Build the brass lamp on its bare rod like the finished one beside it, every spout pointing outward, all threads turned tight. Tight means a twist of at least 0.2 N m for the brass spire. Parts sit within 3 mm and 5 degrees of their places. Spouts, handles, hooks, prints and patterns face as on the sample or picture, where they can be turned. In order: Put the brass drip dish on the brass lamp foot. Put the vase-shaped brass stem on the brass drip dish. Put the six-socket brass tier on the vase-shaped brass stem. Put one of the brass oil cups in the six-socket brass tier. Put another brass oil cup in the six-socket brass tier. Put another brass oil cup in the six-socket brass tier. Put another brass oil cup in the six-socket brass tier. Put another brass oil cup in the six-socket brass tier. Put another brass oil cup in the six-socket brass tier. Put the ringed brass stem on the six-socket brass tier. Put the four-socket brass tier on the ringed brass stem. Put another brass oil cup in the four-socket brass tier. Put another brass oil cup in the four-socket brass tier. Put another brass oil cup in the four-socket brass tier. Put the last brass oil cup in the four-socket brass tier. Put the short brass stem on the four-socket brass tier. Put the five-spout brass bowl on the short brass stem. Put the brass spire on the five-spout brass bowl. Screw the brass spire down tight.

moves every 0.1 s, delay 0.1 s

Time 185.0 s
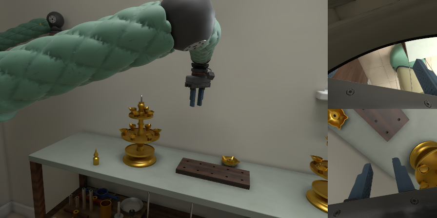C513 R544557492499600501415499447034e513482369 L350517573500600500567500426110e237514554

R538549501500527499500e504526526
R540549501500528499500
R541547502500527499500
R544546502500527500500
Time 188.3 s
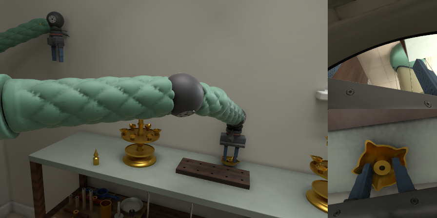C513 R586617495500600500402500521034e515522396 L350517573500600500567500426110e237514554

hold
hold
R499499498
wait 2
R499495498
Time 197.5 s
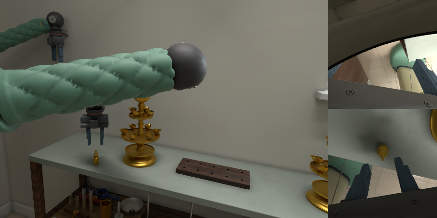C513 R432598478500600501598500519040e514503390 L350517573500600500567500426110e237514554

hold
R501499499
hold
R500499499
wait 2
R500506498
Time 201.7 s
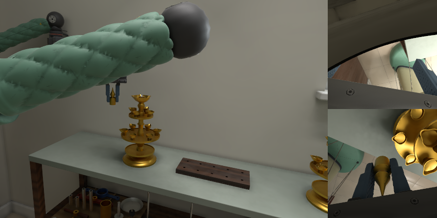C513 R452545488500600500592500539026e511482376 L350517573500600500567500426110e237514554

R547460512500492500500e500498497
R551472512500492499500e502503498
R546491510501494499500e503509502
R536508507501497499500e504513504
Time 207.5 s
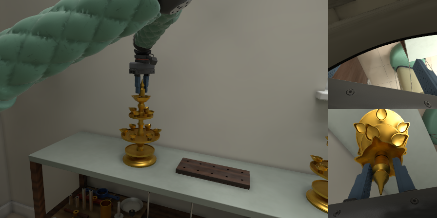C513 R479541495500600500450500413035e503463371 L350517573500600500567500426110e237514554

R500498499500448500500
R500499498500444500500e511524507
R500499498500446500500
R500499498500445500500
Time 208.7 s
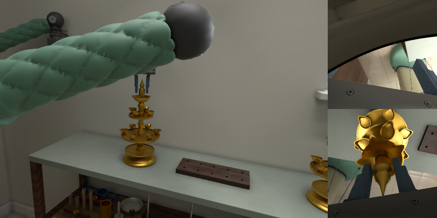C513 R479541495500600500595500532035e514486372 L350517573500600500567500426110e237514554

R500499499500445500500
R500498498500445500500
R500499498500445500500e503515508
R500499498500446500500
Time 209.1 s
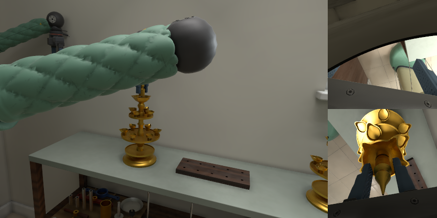C513 R479541495500600500542500591035e515492373 L350517573500600500567500426110e237514554

R499499499500446500500
R499499499500444500500e503516509
R500499498500446500500
R500499498500444500500e502513507
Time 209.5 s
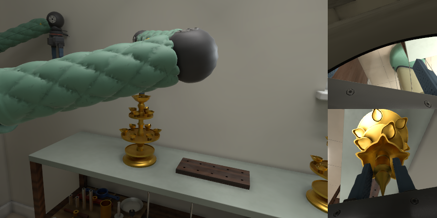C513 R479541495500600500464500593035e517497374 L350516573500600500567500426110e237513554

R500499498500444500500
R500498499500445500500
R500499499500449500500e501512508
R500499498500457500500
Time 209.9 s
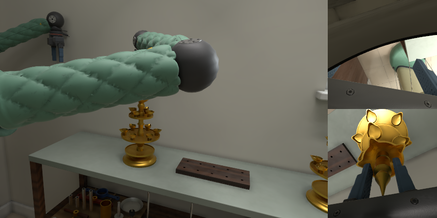C513 R479541495500600500408500539035e518502375 L350517573500600500567500426110e237514554

R500498498500470500465
R500498498500486500500
hold
hold
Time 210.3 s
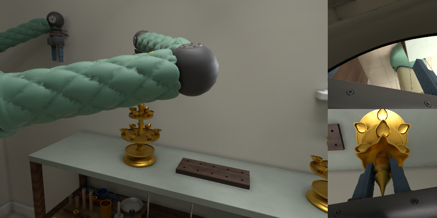C513 R479541495500600500401500513026e518504375 L350517573500600500567500426110e237514554

R500499498500509500500
R500499498500523500500
R500499498500537500500e497492505
R500499498500548500500
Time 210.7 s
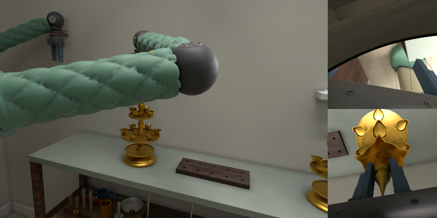C513 R479541495500600500409500542026e518502375 L350517573500600500567500426110e237514554

R500499498500553500500
R500499498500556500500e497491504
R500499498500556500500
R500499498500557500500e496489504
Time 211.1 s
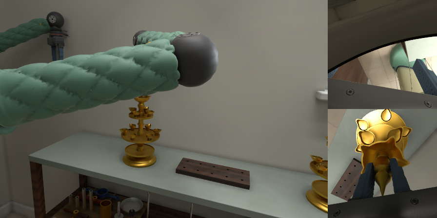C513 R479541495500600500468500595026e517497374 L350516573500600500567500426110e237513554

R500499498500556500500
R500499498500556500500
R500499498500547500500e496490504
R500499498500533500500
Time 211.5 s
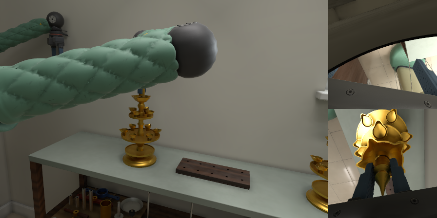C513 R479541495500600500544500590026e515492373 L350517573500600500567500426110e237514554

R500499497500523500500
R500499497500519500500
R500499497500519500500
R500499497500518500500
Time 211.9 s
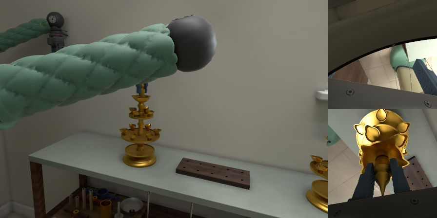C513 R479541495500600500570500572026e515490373 L350517573500600500567500426110e237514554

R500499497500527500500e497494506
R500499497500541500500
R500499497500552500500
R500499497500555500500e494487505
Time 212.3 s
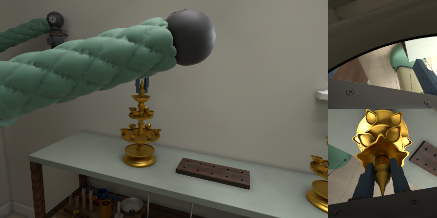C513 R479541495500600500597500523026e514486372 L350517573500600500567500426110e237514554

R500499497500555500500
R500499497500556500500e493486506
R500499497500557501500
R499499497500556501500e492485506
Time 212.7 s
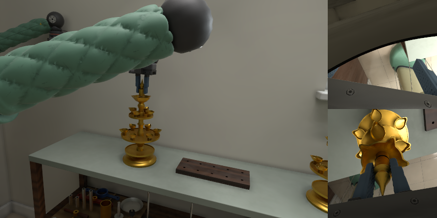C513 R479541495500600500583500445026e511479372 L350517573500600500567500426110e237514554

R499499497500557500500
R499499497500556500500
R499499497500555500500e491484507
R499499497500556501500
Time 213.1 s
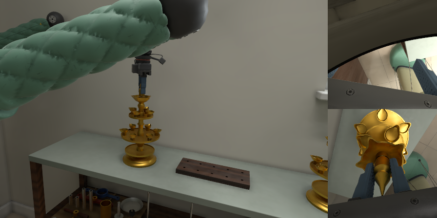C513 R479541495500600500515500401026e507471371 L350516573500600500567500426110e237514554

R499499498500556501500e488482508
R499499498500556500500
R499499498500547500500
R499499498500529500500
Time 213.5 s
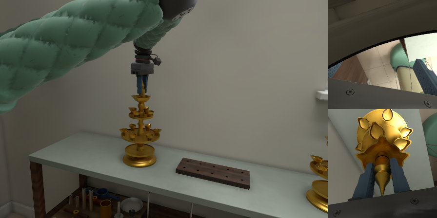C513 R479541495500600500442500419026e502463371 L350516573500600500567500426110e237514554

R499499498500517500500
R499499498500513500500
R499499498500512500500
R499499498500512500500
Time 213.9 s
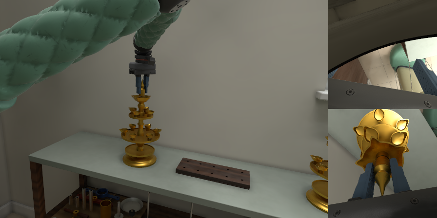C513 R479541495500600500425500434026e501460372 L350517573500600500567500426110e237514554

R499499498500509500500
hold
hold
R499499498500499500510
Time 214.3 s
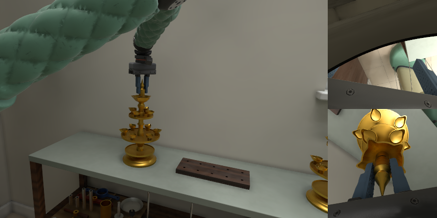C513 R479541495500600500419500441026e500459372 L350517573500600500567500426110e237514554

R499499498500499500509
hold
hold
R500499499500498500500
R501499499500485500500
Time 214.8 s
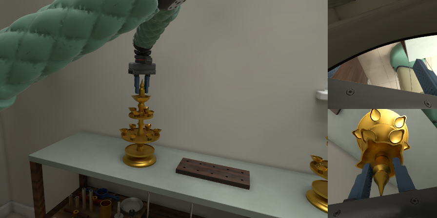C513 R479541495500600500420500440035e500459372 L350516573500600500567500426110e237514554

R501499498500470500500e507513507
R501499498500456500500
R500498498500449500500
R499499498500446500500
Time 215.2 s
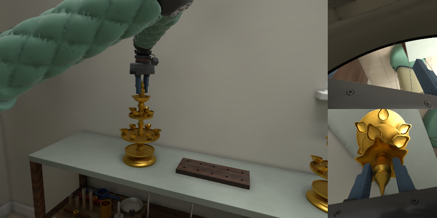C513 R479541495500600500458500409035e505466371 L350516573500600500567500426110e237514554

R500499499500445500500e510522507
R500499499500444500500
R499498498500443500500
R499499498500443500500e509521507
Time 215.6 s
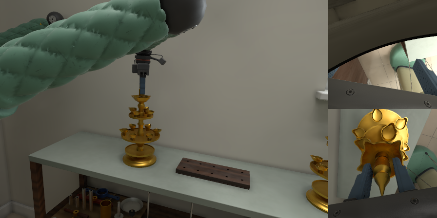C513 R479541495500600500538500408035e509475371 L350517573500600500567500426110e237514554

R500499498500445500500
R500499498500444500500e507519508
R500499499500444500500
R500499499500444500500e506520508
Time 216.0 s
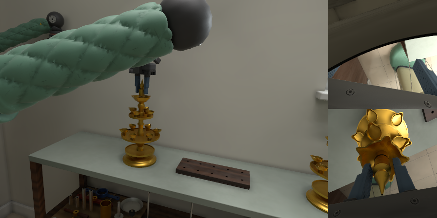C513 R479541495500600500594500465035e512482372 L350516573500600500567500426110e237514554

R500499498500444500500
R500499498500443500500e505518507
R500498498500444501500
R500498498500445500500e503514508
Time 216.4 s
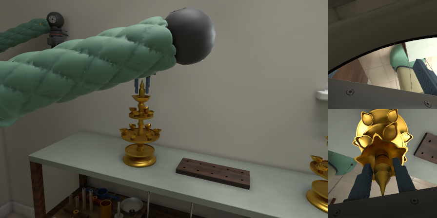C513 R479541495500600500589500546035e514489373 L350516573500600500567500426110e237514554

R500499499500443500500
R499499499500443500500
R500499498500445500500e503516508
R500499498500444500500
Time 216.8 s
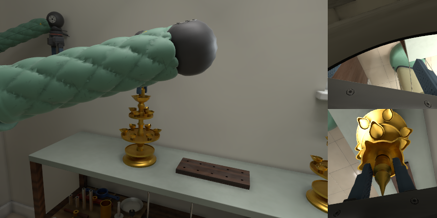C513 R479541495500600500526500597035e516494374 L350517573500600500567500426110e237514554

R500498498500444500500e502514508
R500499498500444500500
R500498499500443500500e502514508
R499499499500444500500
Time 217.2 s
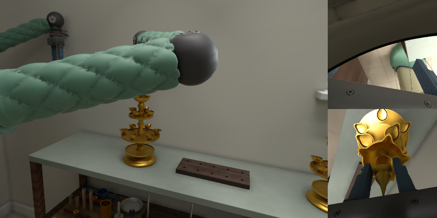C513 R479541495500600500446500584035e517500374 L350517573500600500567500426110e237514554

R499499499500446500500e501512508
R500499498500452500500
R500499498500462500465
R500499498500477500500
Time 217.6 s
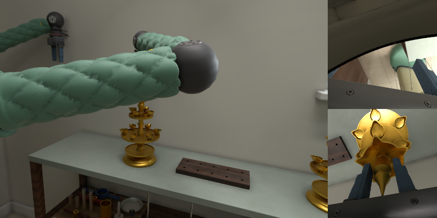C513 R479541495500600500404500526035e518504375 L350517573500600500567500426110e237514554

hold
hold
R500499498500503500500
R500499498500515500500
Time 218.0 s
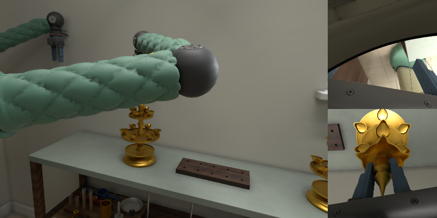C513 R479541495500600500401500513026e518504375 L350517573500600500567500426110e237514554

R500499498500530500500e498494504
R500499498500543500500
R500499498500551500500
R500499498500556500500e497491504
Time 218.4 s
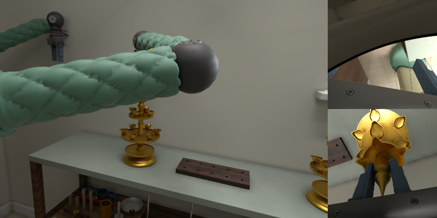C513 R479541495500600500419500558026e518501375 L350517573500600500567500426110e237514554

R500499498500557500500
R500499498500555500500e496489504
R501499498500556500500
R501499498500555500500
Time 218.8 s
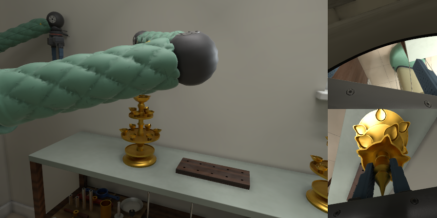C513 R479541495500600500488500599026e516496374 L350517573500600500567500426110e237514554

R501499498500556500500e496489504
R501499498500556500500
R501499498500555500500e495487504
R501499497500556500500
